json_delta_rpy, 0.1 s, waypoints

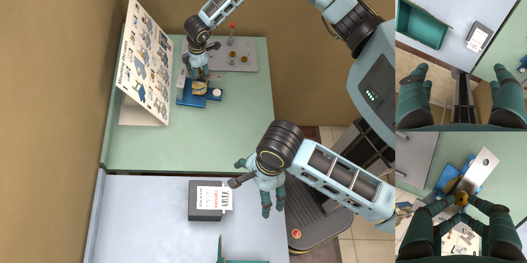R 424 -494 141, 0 0 -100, -1 100 0, 18, tips 19 -17 130, 19 18 130, -19 5 126, -19 -5 127. L 520 32 386, 0 0 -100, 0 -100 0, 112, tips 19 66 131, 19 -66 131, -19 -66 131, -19 66 131. Camera 774 197 1139, -22 -42 -88, -90 43 2

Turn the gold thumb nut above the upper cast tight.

{"right": {"position": {"x": -0.9, "y": 6.0, "z": 0.5}, "rotation": {"roll": 0.1, "pitch": 0.0, "yaw": 15.6}, "grip": 0.04, "thumb": {"thumb_x": -0.6, "thumb_y": 23.8, "thumb_z": -11.1}, "index": {"index_x": 1.0, "index_y": -36.9, "index_z": -23.0}, "middle": {"middle_x": 0.0, "middle_y": -22.9, "middle_z": -15.0}, "ring": {"ring_x": 0.0, "ring_y": 22.8, "ring_z": -15.9}}, "left": {"position": {"x": -0.4, "y": -0.2, "z": 0.1}, "rotation": {"roll": 0.0, "pitch": 0.0, "yaw": 0.3}}}
